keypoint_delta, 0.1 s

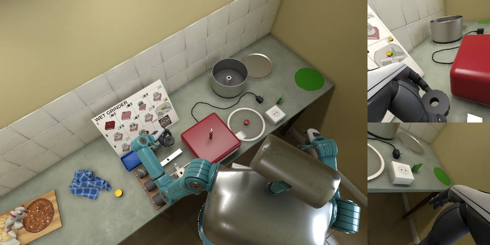R 549 1145 437, 0 100 0, 29 0 96, 96, tips 15 -12 123, 21 106 124, 4 106 125. L -163 1212 497, 49 87 -9, -17 0 -98, 31, tips 16 -13 124, 16 -74 126, 6 -44 64. Base. Camera 1289, -6 89 44, 100 7 0

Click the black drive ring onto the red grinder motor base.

R501499499501501502500499502 L500499500504500515498500486t501482498i502518496m500500499
